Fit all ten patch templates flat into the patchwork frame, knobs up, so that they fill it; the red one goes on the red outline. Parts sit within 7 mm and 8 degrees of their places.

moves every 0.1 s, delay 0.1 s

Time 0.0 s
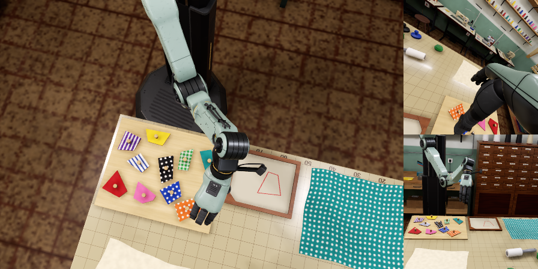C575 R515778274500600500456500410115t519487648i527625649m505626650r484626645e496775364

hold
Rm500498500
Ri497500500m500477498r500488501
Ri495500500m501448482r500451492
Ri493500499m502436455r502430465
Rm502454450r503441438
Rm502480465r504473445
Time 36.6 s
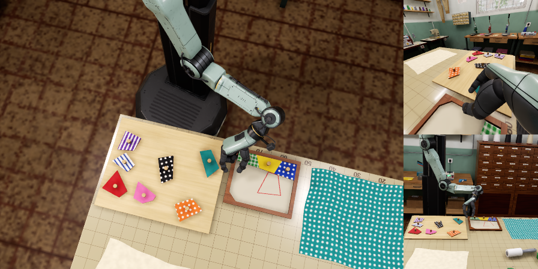C575 R532835307496578437400500507017t519531648i520582650m508552589r487548580e500795400

R464500469497513501500
R464501469497513501500
R464500469497512501500
R464500470497512501500
R464500471497512501500
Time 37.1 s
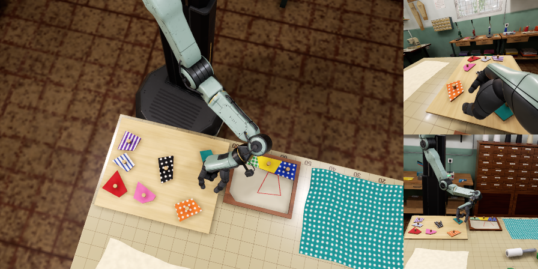C575 R511835290478574436405500531017t519531648i520582650m508552589r487548580e500789387

R468500473497511501500
R474501478498509501500
R482506485499507501500
R489509491499504500500
R495506496500502500500
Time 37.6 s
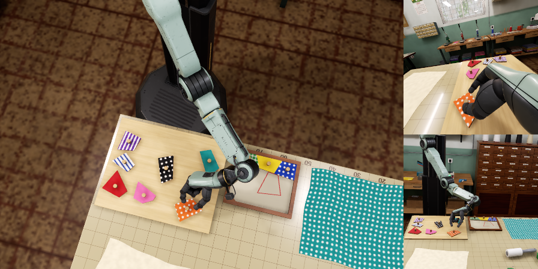C575 R494837277465570438413500549017t519531648i520582650m508552589r487548580e500779371

R498502499
R499500500500500500500
hold
hold
R501499500
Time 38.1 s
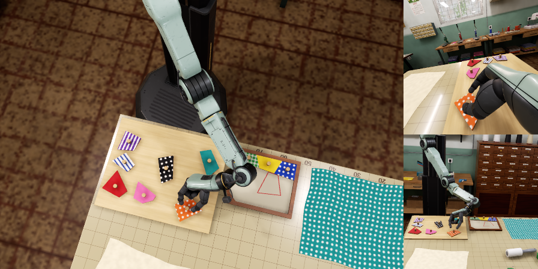C575 R492838276463570438414500551017t519531648i520582650m508552589r487548580e500777369

Re499510503
Re497518504
Re497521504
Re498520504
Re498519503
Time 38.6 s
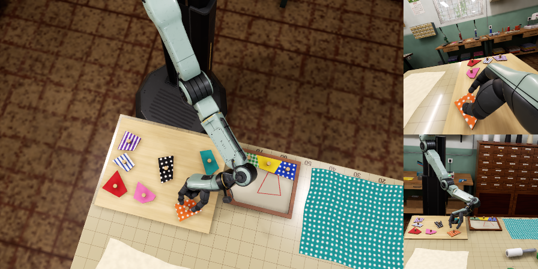C575 R493838276464570439414500551017t519531648i520582650m508552589r487548580e499784371

Re499516502
R500500500e499512501
R499501500e500507500
hold
hold
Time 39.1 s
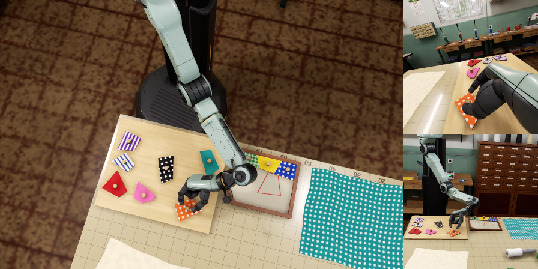C575 R492838276464570439414500551017t519531648i520582650m508552589r487548580e499792372

R500500500
hold
hold
hold
R500501500499500500500
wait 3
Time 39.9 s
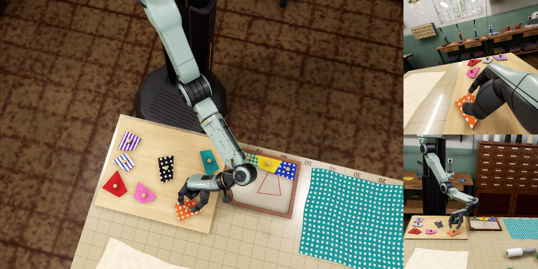C575 R492838275464569438414500551017t519531648i520582650m508552589r487548580e499792372

R498509497t500503500i500496500
R496517494t500504500i500495500
R497515495i500495500
R499510498t500503500i501494500
R500505501t500503500i501494500
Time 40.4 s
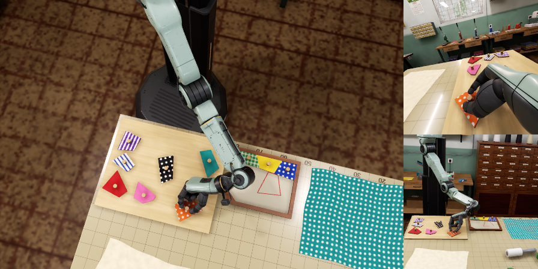C575 R491844273463569438414500551011t519534648i521577650m508552589r487548580e499790369

Rt500503500i501494500
Rt500503500i500494500
R500501500t500503500i500495500
Rt500504500i501494500
Rt500502500i500497499m499500499r500500499
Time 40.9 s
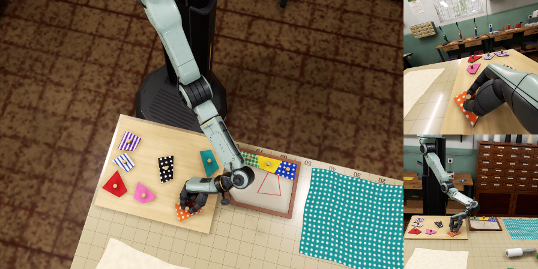C575 R491845274463569438414500551003t519538648i521569651m508552589r487548580e499790369

R500499500m500500497r500500497
Rt501505499i501495498
R500499500i501495499m500500497r500500497
R500495500m500500497r500501498
R500489500t500504499r500501498
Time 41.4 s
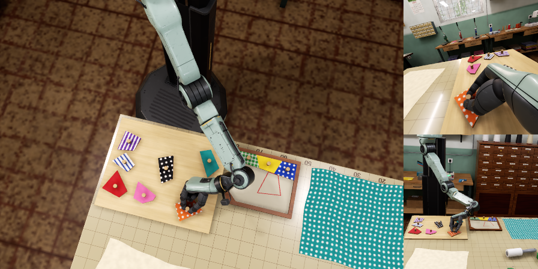C575 R491845274464569438414500551001t520539649i522567650m508552586r487548576e499789369

R502482501500498500500
R505478501500496500500
R508478501500492500500
R512482502500488500500
R516490502499485500500
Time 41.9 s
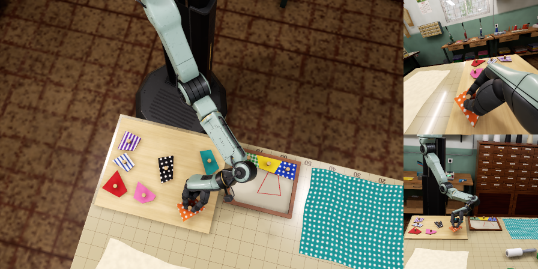C575 R495834274470570435409500542001t519539649i522567651m508552584r487549575e498794374

R519497503499483501500
R519500503499482501500
R519500502500481500500
R520500502500481500500
R519500502499482500500
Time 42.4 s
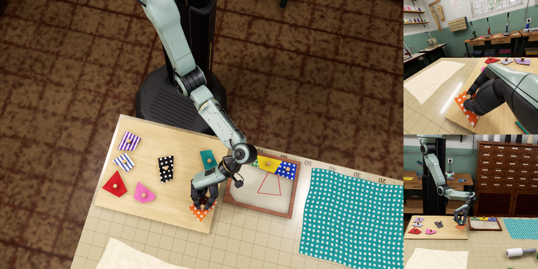C575 R506833275493570429400500509001t519539649i522567651m508552584r487549575e494803386

R519501502499482500500
R519500502499482500500t502504499
R520500501500481499500
R520500501500481499500
R519500501499481500500
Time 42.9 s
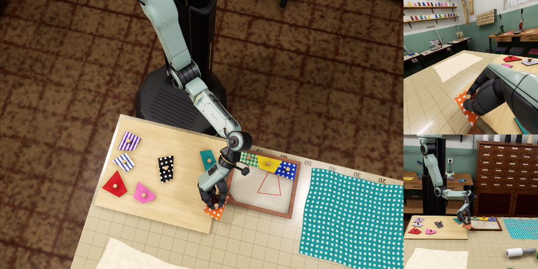C575 R519833276519570431403500474001t520539649i522567651m508552584r487549575e489808395

R519499501499482500500
R519500501500482499500
R520500501500481499500
R519500500500481500500
R519500500500482500500
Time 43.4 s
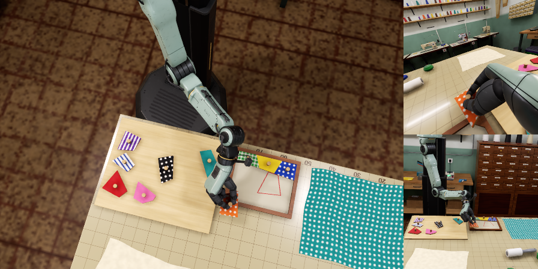C575 R531833276542569442419500442001t520539649i522567651m508552584r487549575e484811401

R520500500500482499500
R520500500500481499500
R519500499500481500500
R519500499500482500500
R520500499500482499500
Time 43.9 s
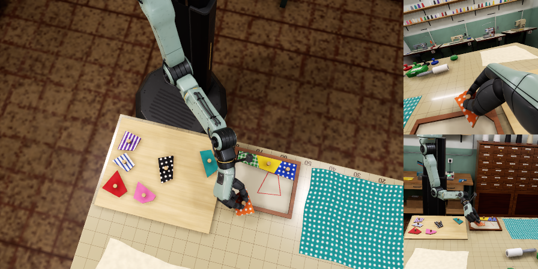C575 R543833277559570460444500417001t520539649i522567651m508552584r487549575e482812401

R521500499500481499500
R521500499500481500500
R520500499500482500500
R521500499500482499500
R521500498500481499500
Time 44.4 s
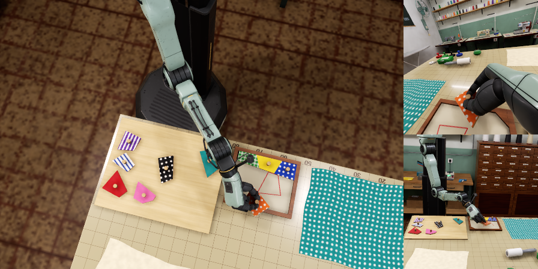C575 R556833278570570483476499403001t520539649i522567651m508552584r487549575e482810395

R521500499501481500500
R522500499501482500500
R522500498500482500500
R522500499501481500500
R523499499501481500500
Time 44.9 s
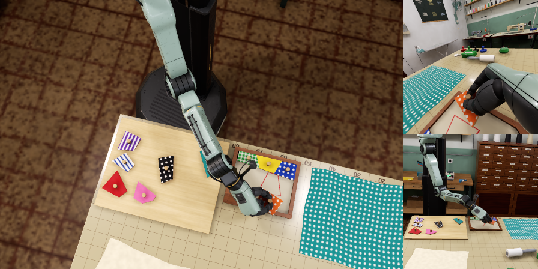C575 R568833278571570508512499401001t520539649i522567651m508552584r487549575e485803383

R522500499500482500500
R519506499500484500500
R516511499501486500500
R512513500501490500500
R507513500500494500500
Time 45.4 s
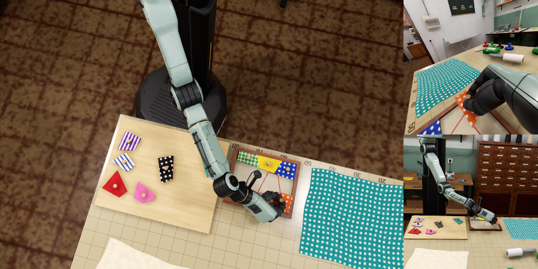C575 R579836278565570530542500409001t520539649i522567651m508552584r487549575e492791367

R503511501
R500507500
R500504500
hold
hold
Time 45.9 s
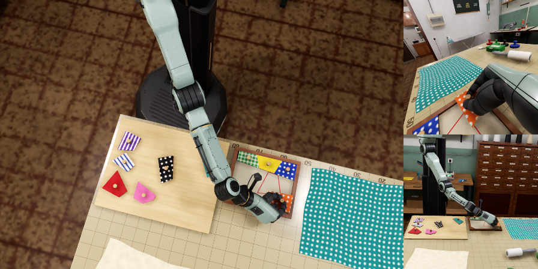C575 R580841278564570532545500411001t520539649i522567651m508552584r487549575e494786363

hold
R498505498501497500500
R497509497501494500500
R497507498
R499506499500499500500
R500506501
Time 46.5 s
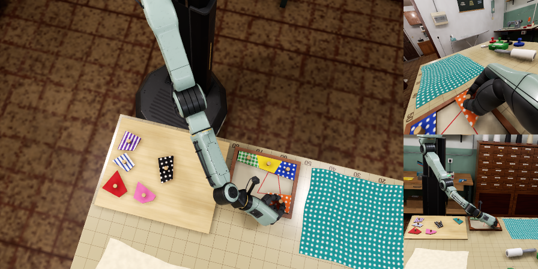C575 R579843278563569536549500413001t520539649i522567651m508552584r487549575e494780358

R500505500
R502504497
R503503495
hold
R500501499
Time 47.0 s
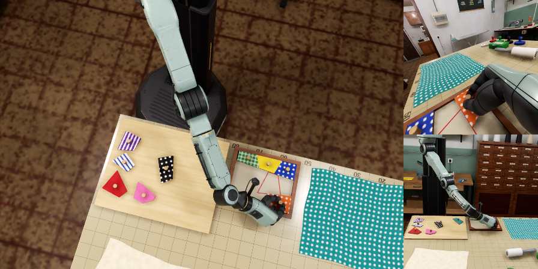C575 R580846277563569536550500413002t520538649i522566650m508552584r487549575e496774353

R500501500
hold
hold
R500500500t500503500i500499500
Rt500501500i500501500
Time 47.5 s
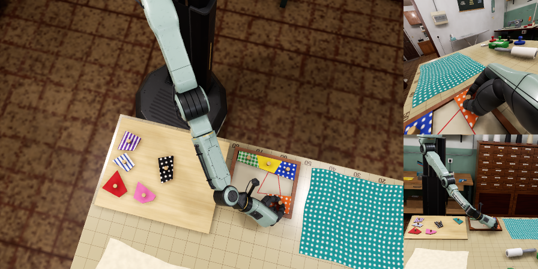C575 R580846277563569536550500413002t521538649i522566650m508552584r487549575e497772352

Rt500499500
R500499500
Rt500499500i500501500
R500499501t500498500
R500497501t500495500i499505500
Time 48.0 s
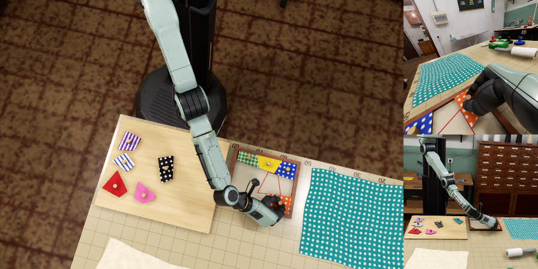C575 R580846276563569536550500413004t520536649i522567650m508552584r487549575e497773353

R500494500t500493500i499511500m500500503r500499502
R500489500t499492500i498513500r500499504
R498484500t500495500
R494482502501500499500t500499500m500500503r500500503
R488482503501501499500t500501500
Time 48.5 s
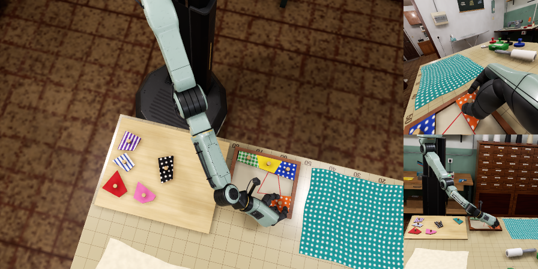C575 R580842276562569536550500413019t520528649i520580650m508552587r487548578e495779357

R480487506500503500500t500503500
R474491508500504500500
R466495510500504500500
R458498511500505500500
R453501513501506499500
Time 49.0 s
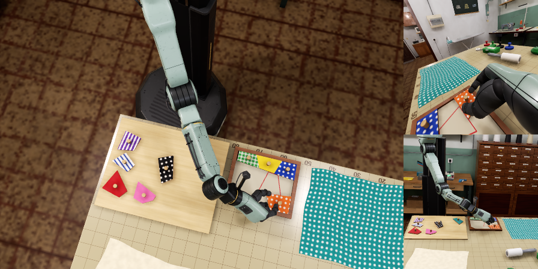C575 R568835280564570532544500410017t520530649i520582651m508552589r487548579e486794369

R451501514501506499500
R450501514500506500500
R450501514500506500500
R450501513501506500500
R450501513501506500500
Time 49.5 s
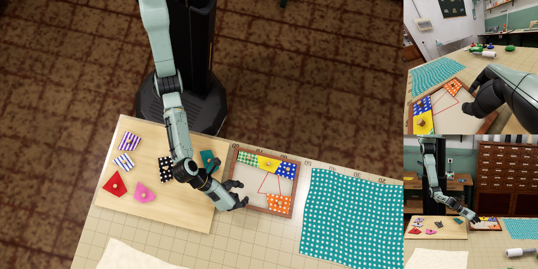C575 R540835287568570522532500405017t520531649i520582651m508552589r487548579e473807386

R450501513501506500500
R450501513501506500500
R450501513500506500500
R451501514500506501500
R451501513501506501500
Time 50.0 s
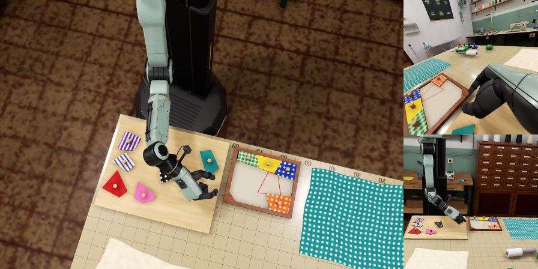C575 R513835295570570513519500402017t520531649i520582651m508552589r487548579e464813401

R450501513501506500500
R450501513500506500500
R450501513500506500500
R450501513501506501500
R450501513501507501500
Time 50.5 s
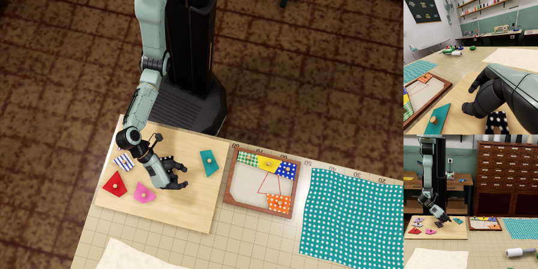C575 R485835302571570504506500400017t520531649i520582651m508552589r487548579e460816411

R450501513500507500500
R450501513500506500500
R450501513500506501500
R450501513501506501500
R450501513501507501500
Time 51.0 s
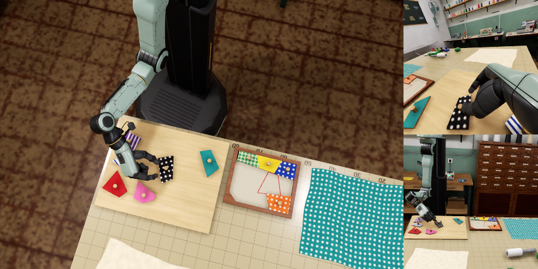C575 R457835310571570494492500400017t520531649i520582651m508552589r487548579e457816417

R450501513500507501500
R454501512500506500500
R460501510500505500500
R468504507501504501500
R478511505
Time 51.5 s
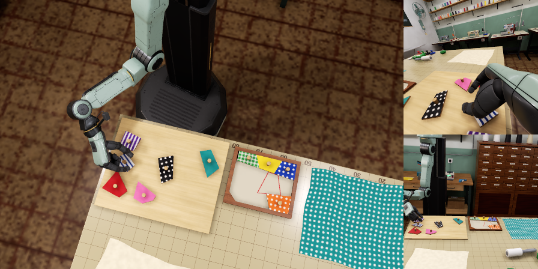C575 R432835317570570485479500402017t520531649i520582651m508552589r487548579e452816417

R488511503500501501500
R495506501
hold
hold
hold
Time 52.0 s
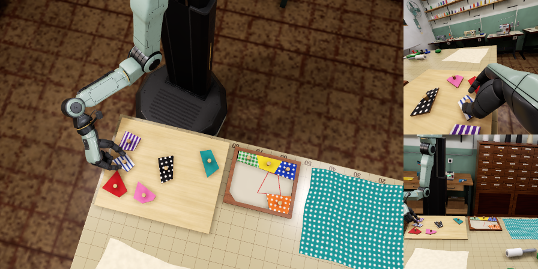C575 R425839318568571484477500403017t520531649i520582651m508552589r487548579e450816417

R504508499t500505500i501495500
R508516499500501500500t500506500i501493500
R506516499t500506500i501493500
R502510500t499506500i500493500
R500505500t499505500i500493500
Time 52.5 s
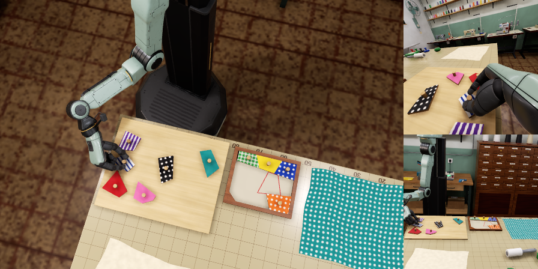C575 R428844318568571484476500403008t520537649i521575651m508552589r487548579e452816418

Rt500506500i501493500
Rt500506500i501493500
Rt500503499i500496499
Rt501504498i501495498m500500498r500500498
Rm500500497r500500497
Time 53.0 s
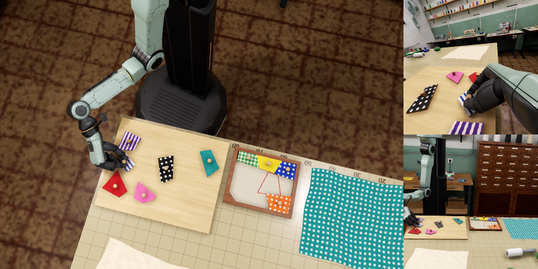C575 R427845318568571484476500403001t519541650i521569651m508552589r487548579e452816418

Rm500500496r500500497
Rt500504499m500500497r500501497
R500499500
R500494500
R501489500
R506483499499501500500
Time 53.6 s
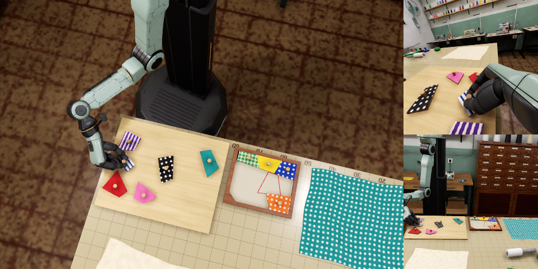C575 R428844318568571484476500403001t519541649i522569651m508552585r487549575e452816418

R513478499499502500500
R523478498500503500500
R533482497500505500500
R543490495500507499500
R550497495500508499500
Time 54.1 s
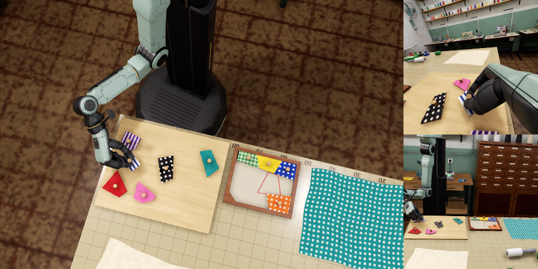C575 R437834316567572480471500404001t519541649i522569651m508552585r487549575e458817422

R551500495500508500500
R549500495499507500500
R547500495499507499500
R545500496499507499500
R543500496499507499500
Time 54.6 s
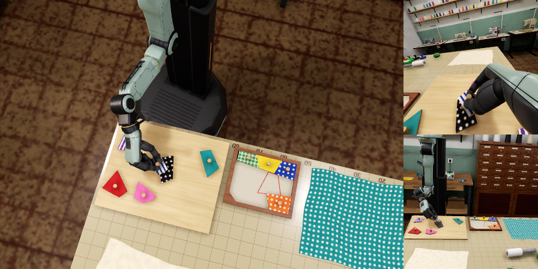C575 R465833313563572470458500409001t519541649i522569651m508552585r487549575e467817436

R541500496500507500500
R540501496500506500500
R539500495499506499500
R540500495500506499500
R541500496500506500500
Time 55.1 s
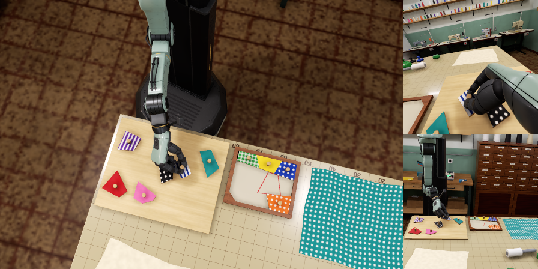C575 R488833310559571462446500416001t519541649i522569651m508552585r487549575e464817442

R541500496500506500500
R541500495500506499500
R544500495500507499500
R548499495500507499500
R551499494500507500500t502504499m500500499r500500499
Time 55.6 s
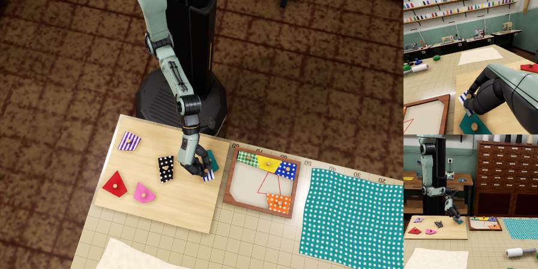C575 R511833307553571455436500424001t519541649i522569651m508552585r487549575e463817434

R552500494500508500500
R552500494500508500500
R552500494501507499500
R552500494501507499500
R552500495500508500500
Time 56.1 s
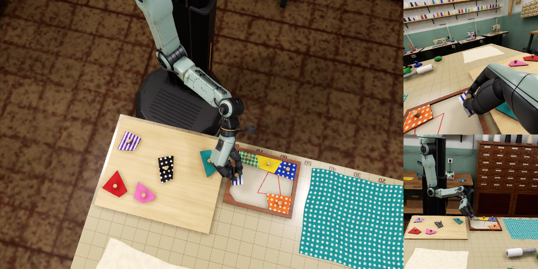C575 R540833303546571447424500434001t520541649i522568651m508552584r487549574e477816417

R552499495500508500500
R552499494501507500500
R549500494501507500500
R544500495501507500500
R540501496501506500500
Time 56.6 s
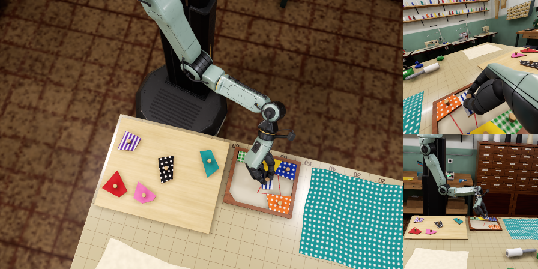C575 R568833299537571440415500447001t520541649i522568651m508552584r487549574e503806403

R535504497500505500500
R530508497500504500500
R524511497501503500500
R518513498501502500500
R510512499
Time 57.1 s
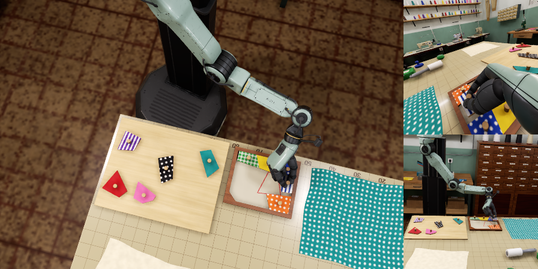C575 R587836296531571437410499456001t520541649i522568651m508552584r487549574e523791394

R503509500
R500505501500500499500
Rt499504499
R499500500501500500500
hold
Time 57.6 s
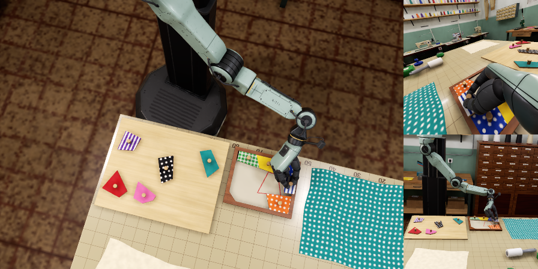C575 R589841296530571436410500457001t520541649i522568651m508552584r487549574e526787393

R500500500
R496503499
R490508496
R490509496
R496506499499501500500
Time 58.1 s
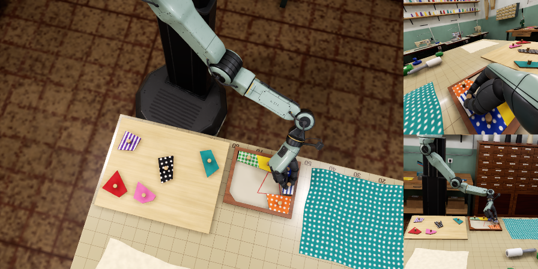C575 R587843295530571437410500457000t519541649i522568651m508552584r487549574e525789393

R499505500
R500506501500500500500
R503505500
R506503499t501504500
R506501499
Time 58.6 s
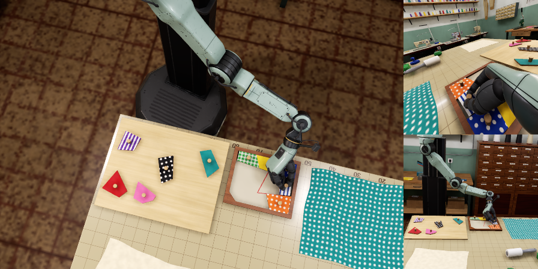C575 R587846295530571436409500458000t519541649i522568651m508552584r487549574e526788392

R503502500
hold
hold
Rt500502499
R500501500t500501499i500498499
